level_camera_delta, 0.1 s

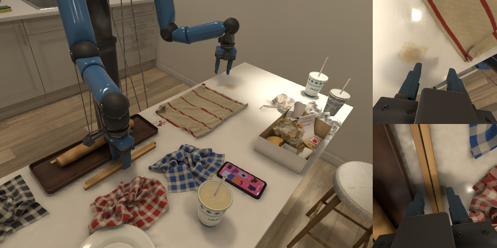R -161 614 547, 0 100 1, 73 0 -68, 45. L 234 548 1136, 0 100 -1, -100 0 -4, 50. Base. Camera 1560, 6 63 78, 100 -9 0

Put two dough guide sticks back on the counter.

R500508500499500499495 L500500500 B500500500
